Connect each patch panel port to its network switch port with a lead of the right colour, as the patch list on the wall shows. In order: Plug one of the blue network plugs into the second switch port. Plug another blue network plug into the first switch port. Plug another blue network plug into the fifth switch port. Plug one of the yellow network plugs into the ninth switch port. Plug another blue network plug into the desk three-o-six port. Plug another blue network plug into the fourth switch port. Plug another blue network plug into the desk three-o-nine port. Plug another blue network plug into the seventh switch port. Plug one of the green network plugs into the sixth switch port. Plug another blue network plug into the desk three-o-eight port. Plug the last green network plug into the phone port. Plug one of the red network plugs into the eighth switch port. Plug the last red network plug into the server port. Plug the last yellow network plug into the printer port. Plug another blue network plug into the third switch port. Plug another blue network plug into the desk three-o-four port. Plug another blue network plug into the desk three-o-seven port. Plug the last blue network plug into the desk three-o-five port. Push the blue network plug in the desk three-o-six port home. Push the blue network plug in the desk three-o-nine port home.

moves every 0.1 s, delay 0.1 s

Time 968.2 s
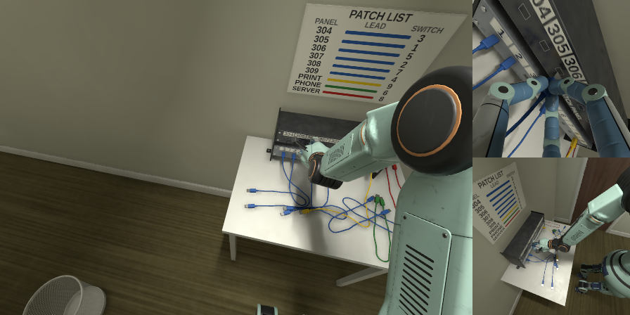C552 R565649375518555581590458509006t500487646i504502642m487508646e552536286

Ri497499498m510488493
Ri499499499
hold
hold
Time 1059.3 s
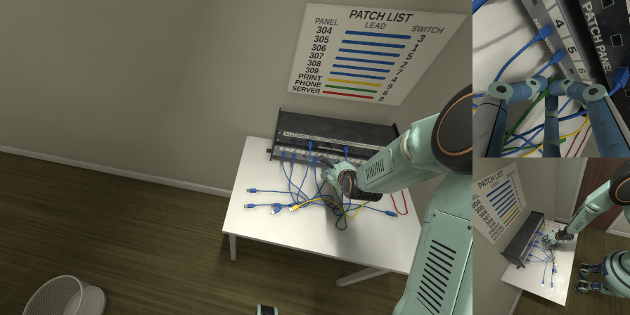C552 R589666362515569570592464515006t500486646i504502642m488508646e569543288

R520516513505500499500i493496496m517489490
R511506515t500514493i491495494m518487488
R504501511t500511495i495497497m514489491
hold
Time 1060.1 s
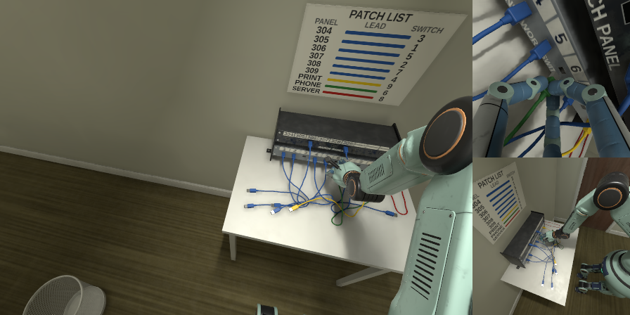C552 R597672368516564575592462513005t500487646i504502642m489509646e573550292

R502499504508505503500
R501499503506504503500i498499499m511491493
Rt500508496i499499499m510491494
Ri498499499
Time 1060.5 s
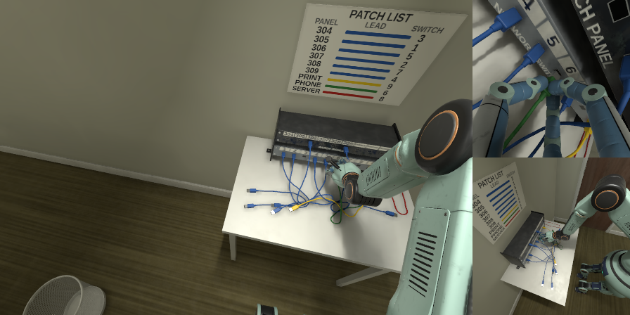C552 R597671369518559579593464505005t500487646i504502642m489509647e574552293

Rt500507497i499500500m509492495
R501500501500500500500i500500501m508492495
Rt500508496i498499499m510491494
R501501500t500507497i499500500m508492495
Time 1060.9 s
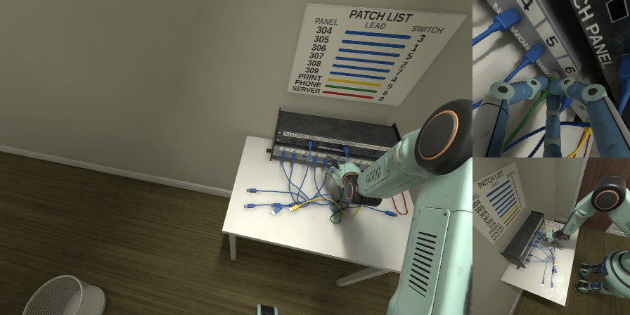C552 R597671369519559579593464505006t500487646i504502643m489509647e574552293

R501503501t500506498i501501501m507493496
R502503503
R502501505t500507497m508492495
R502500504i499500500
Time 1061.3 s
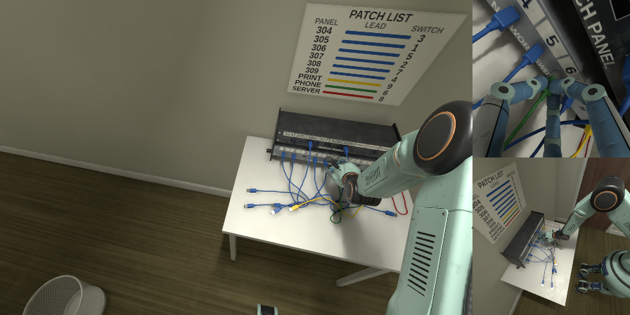C552 R598672370519559579593464505007t500487647i505503643m489510647e574553294

R501500503t500506497i500501500m506493496
Rt500505498i501501501m505493497
Rt500504498i502501501m505494497
hold
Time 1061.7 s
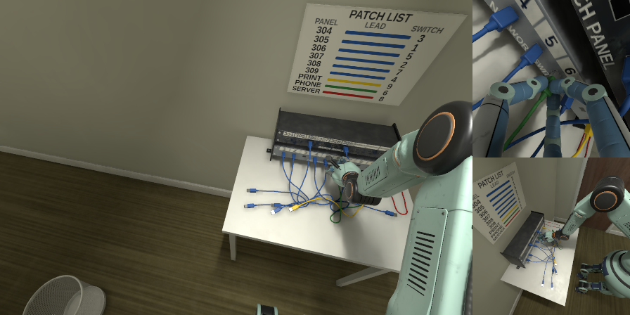C552 R598672370519559579593464505007t500487647i506503644m489510647e574553294

R500500500500500500500i502501501
R500500498
Ri500501500
R500499500t500505498m505493497
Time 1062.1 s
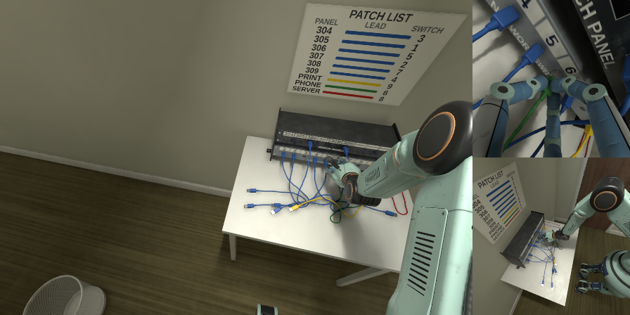C552 R598672370519559579593464505008t500486647i507504644m489510647e574553294

R500499502i499500500
R500500504
R501500504
Ri501500500m505494497
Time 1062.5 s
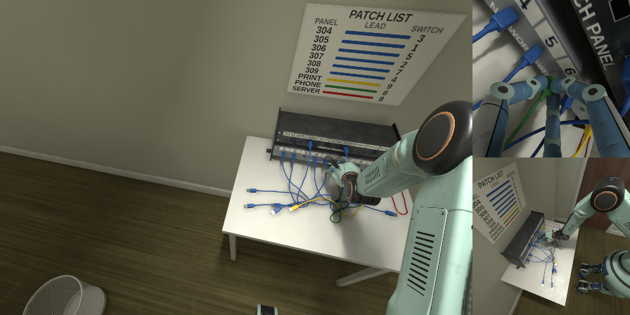C552 R598672371519559579593464505007t500486647i506503644m489509647e574553294

Rt500504498i502501500m504494497
Rt500504499i502501501m504495498
Rt500505498i501501500m505494497
Rt500509496i496498497m510491494
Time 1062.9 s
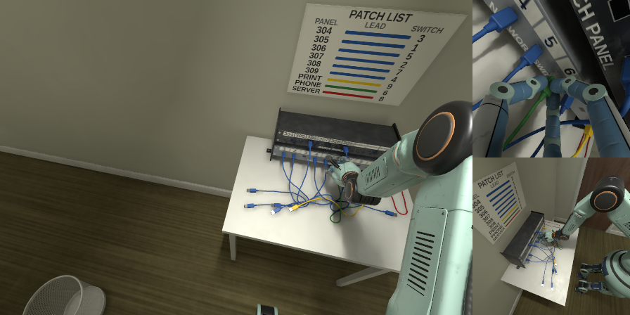C552 R598672371519559579593464505008t500486647i507504644m489509647e574553294

Rt500514493i490494493m516488489
Rt500515493i489493493m518487488
Rt500515493
hold
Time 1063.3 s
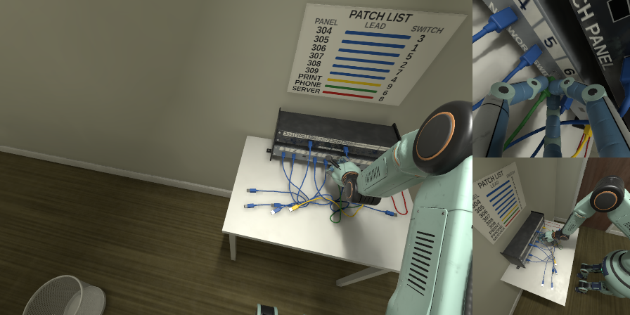C552 R598671371519559579593464505005t500487646i504503643m490509647e574553294

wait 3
Rt500513493i492495494m516487489
hold
Ri493495495m516487490
Ri492495495
Rm516487489
R501501503
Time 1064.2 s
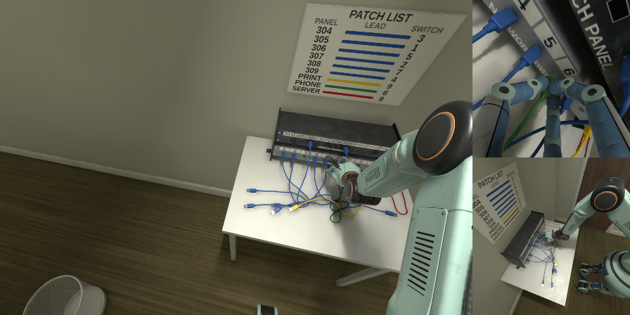C552 R598671371519559579593464505005t500487646i504503643m490510647e574553294

R501501505
R501501507
R502501507
R502501506t500512494i493495495m516488490
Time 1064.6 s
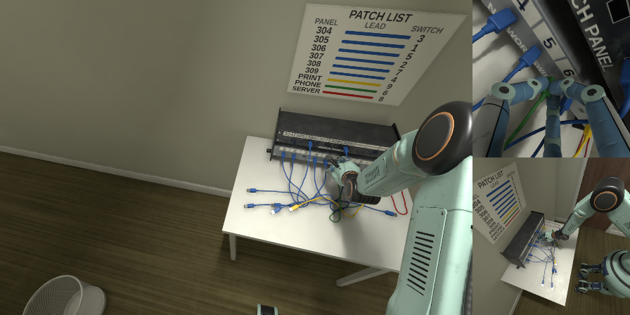C552 R598672372519559579593464505005t500488646i503503643m489509647e574553294

hold
hold
R500501502
R500501500t500508496i498498498m511490493
R500500499t500500498i506503501m502496496
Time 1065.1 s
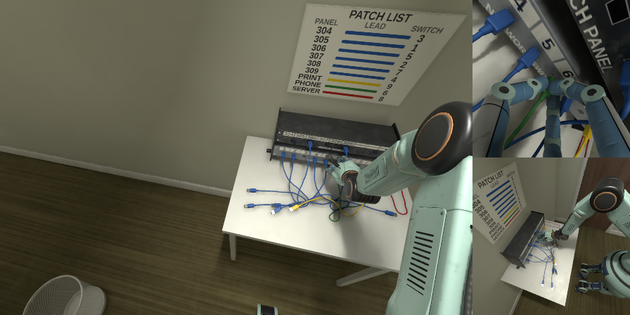C552 R598672372519558579593464505005t500487646i504503643m490510647e574553294

R500499498t500494500i512507503m494500499
R499499494t500493500i514508504m493500499
R498500490t500494500i514508504m492501500
R498502489t500497500i510506503m493501501
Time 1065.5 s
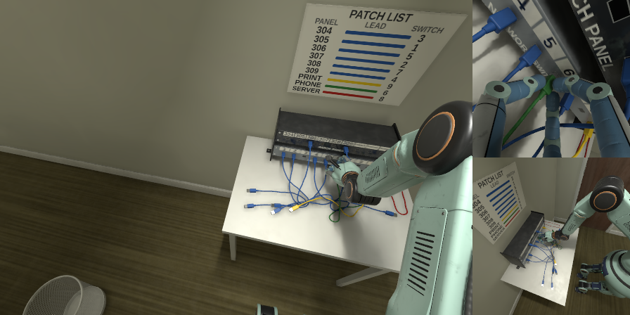C552 R598671370519559579593464505019t500481646i514508645m486509646e574552293

R498504491i507504502
R499503494t500501500i504503501
hold
Ri500501500
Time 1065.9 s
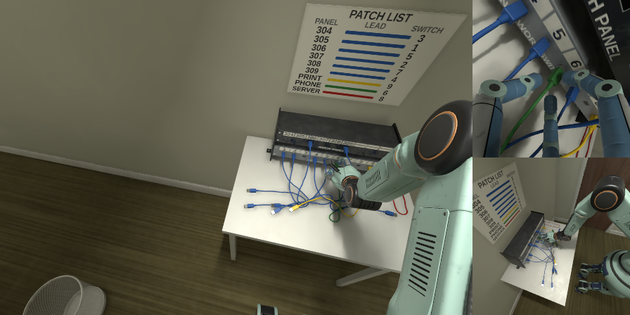C552 R597673366519559579593464505029t500480646i522512648m481510646e574552293

Ri498500500
Rt500508500i492496499m509496500
Rt500510500i491495499m508497501
Ri493496499m508496500
Rt500504500m506497499
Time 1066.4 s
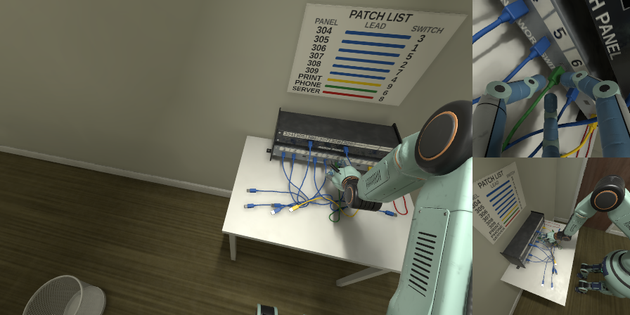C552 R597673366519559579593464505015t500488646i516509647m486507647e574552293

Rm504498499
hold
hold
Rt500501500
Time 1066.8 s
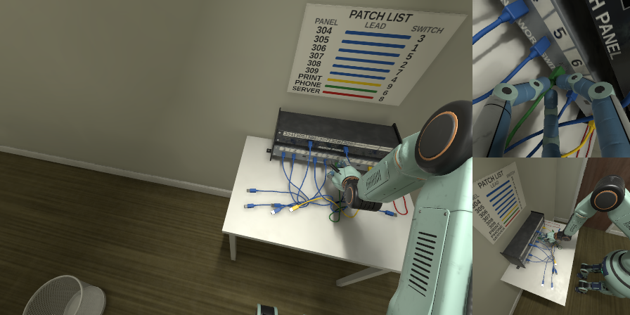C552 R597673366519559579593464505010t500490647i514508647m489506647e574552293

hold
Rt500502500
Rm503499499
Rm505498499
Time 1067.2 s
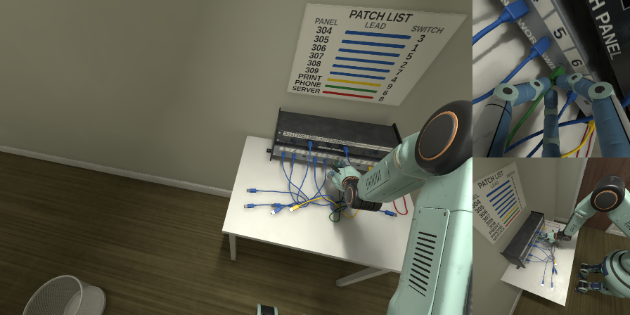C552 R597673366519559579593464505009t500490647i514508647m489506647e574552293

Rm507497498
R500500501m508496497
R501500503t500500499m509495496
R502500506m509495495
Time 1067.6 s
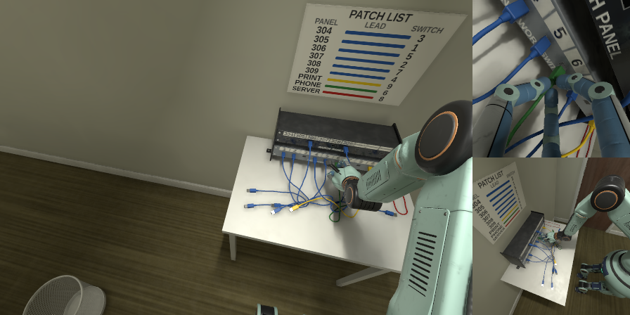C552 R597673367519559579593464505008t500490647i514508647m491505647e574552293

R502499509t500500498
R502499512t500502498m509496494
R502500512t500505498m506497495
R502499513t500504500m498502501
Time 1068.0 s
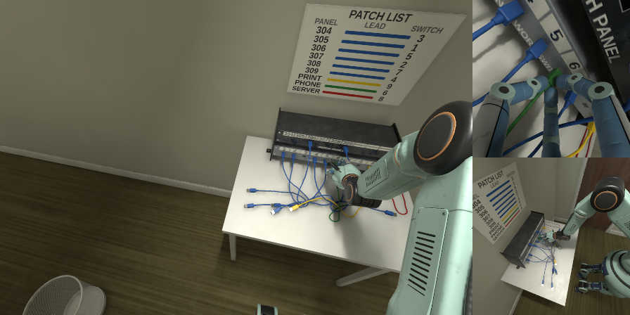C552 R598673369519560578593464505009t500487647i513508647m492503645e574553294

R502499513t500508500m498504503
R503499513t500510499
R504500512t500512497m501503502
R503501509t500510496m503500501
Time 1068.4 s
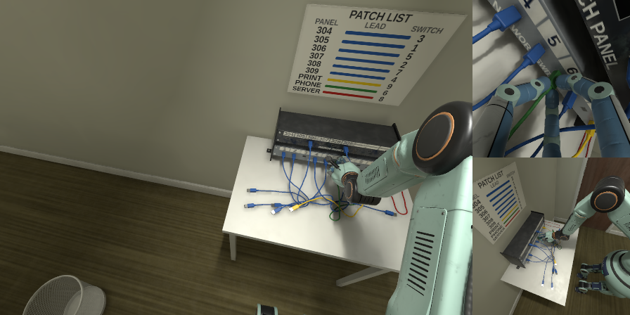C552 R598672370518560578593464506009t500491648i513508647m490508648e574553294

Rm504496500
hold
Rt500497499m502495497
Rt500495498m500494496
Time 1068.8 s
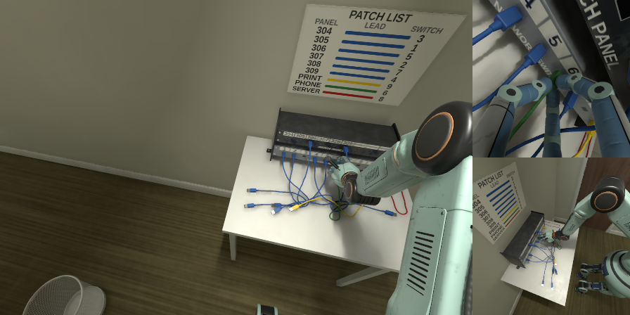C552 R598672371518560578593464506009t500491647i513508647m490508649e574553295

Rt500494498m499493497
Rt500497498m502493496
Rt500501500m504494496
R501500505t500493502i505503500m492507501
R500499501t500492502i506503500m491509501
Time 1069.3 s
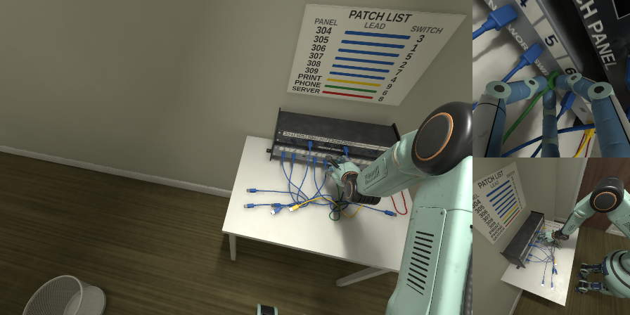C552 R598672371519559578593464505011t500486645i513508646m489504645e574553294

R498497495t500491502i507504500m490510502
R497491486t500497500m492507501
R496484479500502500500i505503501
R494477472499508500500t500502500
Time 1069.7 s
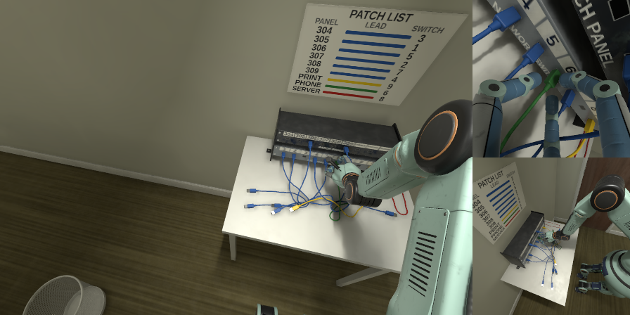C552 R597670367519559579593464505029t500478647i518510646m480513647e573549291

R493473467499516501500m499500500
R495479468498524501500t500501500i501502500m502498500
R499487471497530501500i499501500m504497500
R507494475497533501500i497499500m504497500
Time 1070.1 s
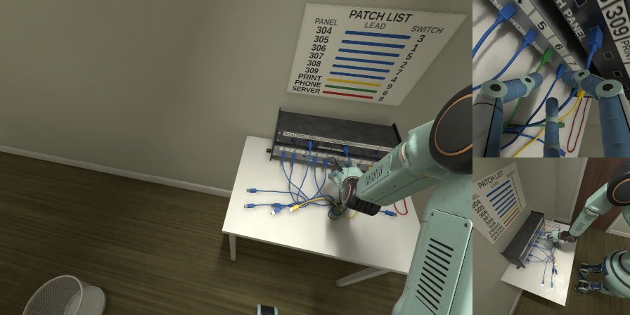C552 R596660354539561569591464480031t500479647i521512647m479513647e563538286

R515499477497533501500i497498500
R521503480497533502500
R525505482497534503500
R527508483497533502500
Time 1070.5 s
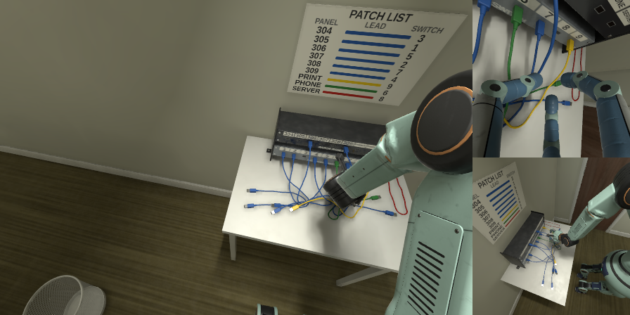C552 R604660343564564542573465441026t500479647i518511647m482511647e558538287

R529512483497533502500
R534519484497533503500
R537525486498532503500
R539529487499531503500
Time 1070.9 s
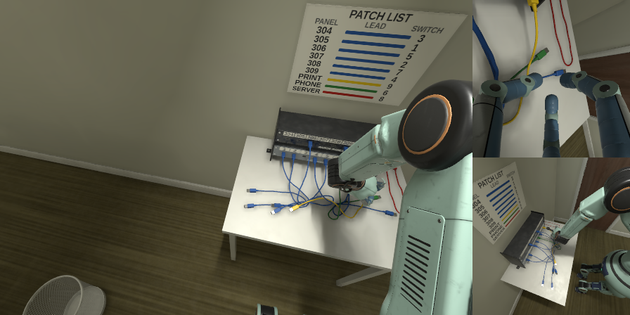C552 R618666335573568505539465415026t500479647i518511647m482511647e564548293

R536529489499527502500
R529523492499520502500
R520516494500514501500
R510508497500507500500
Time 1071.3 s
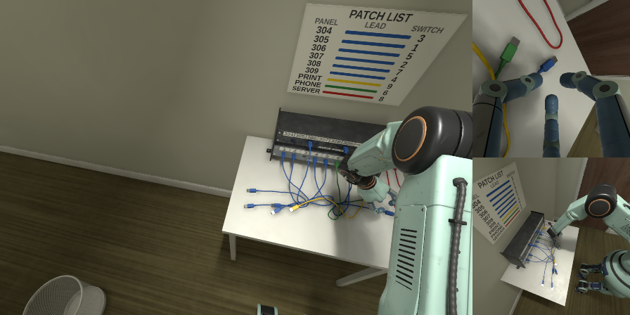C552 R631677330567571479508464407026t500479647i518511647m482511647e573561299

R503503499500502500500
R500500500
hold
R501501500
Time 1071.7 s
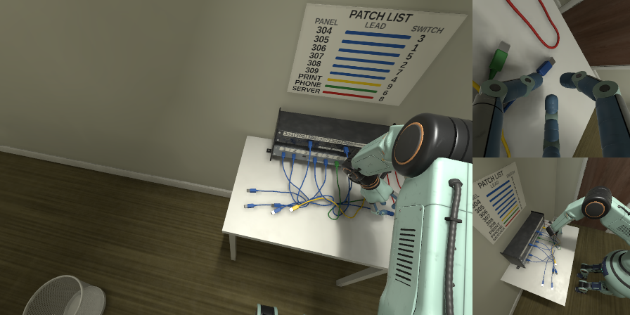C552 R633679329567571476504464407026t500479647i518511647m482511647e574562299

R508508499500498500500
R514514498500497500500
R514516497
R512514498500499500500
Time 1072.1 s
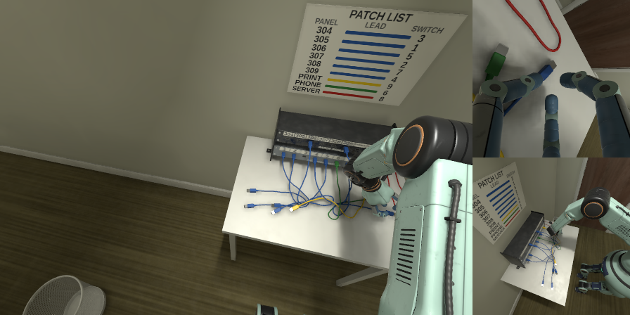C552 R637683329567571477506464407026t500479647i518511647m482511647e577566300

R509513498
R506510498
R503506498
R501502499
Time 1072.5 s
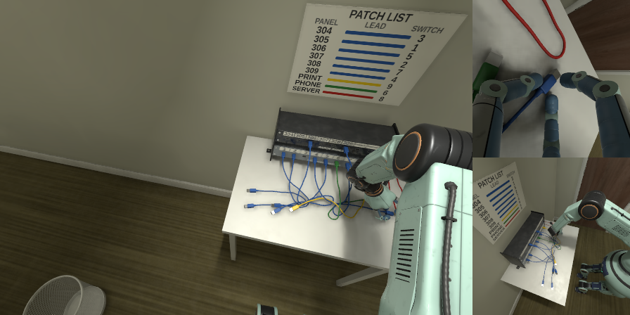C552 R640687328567571478507464407025t500481646i518511647m482511647e579569300

hold
Rt500498501m500499500
Rt500503501i496497500m504497500
R500503499
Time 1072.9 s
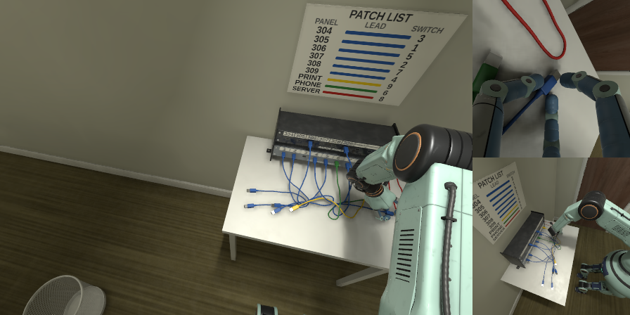C552 R640687328567571478507465407023t500481646i517510647m483510647e579569300

Rt500504501i495497500m504497500
R500503500t500503501i495497500m504497500
Rt500501499i496498498m504497498
Rt500503497i493496495m507494495
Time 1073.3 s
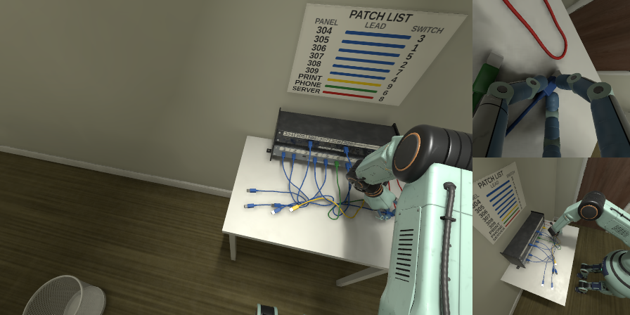C552 R640688329567571478507465407013t500486646i512507647m487510647e579569300

Rt500505496i491495494m510491493
Ri494496496m509492494
R500499499500499500500t500508497i493496496m511490493
R498493499t500513494i490494493m517487488
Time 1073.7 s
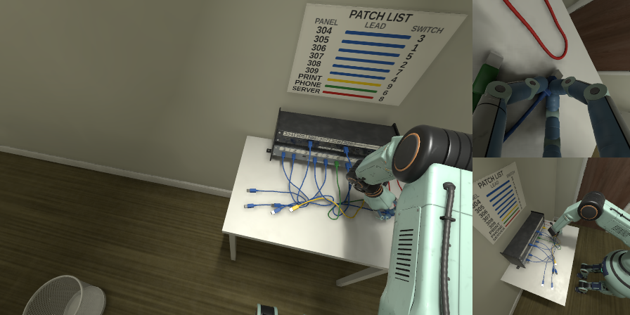C552 R640688328567571478507465407007t500486645i505503642m489509646e579569300

R496485500500497500500t500512495i492496495m515488490
R494475499500489500500t500509496i498499499m511489492
R492468496500480500500m512488492
R490464494500474500500t500510495i498499499m512487491
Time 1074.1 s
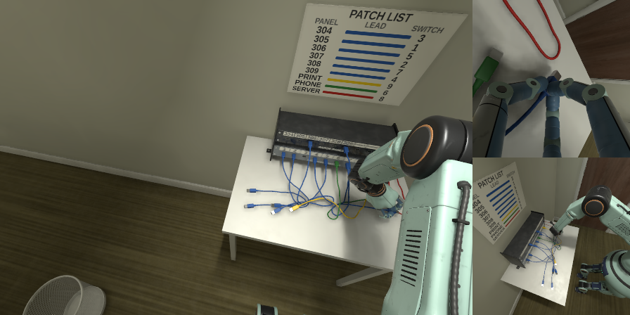C552 R638678328570570490523465409005t500487645i503501640m489509646e576557295

R488463494500471500500t500512494i496498498m514486490
R485462496500470500500t500514493i494497497m516485488
R480463498500470499500t500515492i494497496m517484487
R476464502500471499500
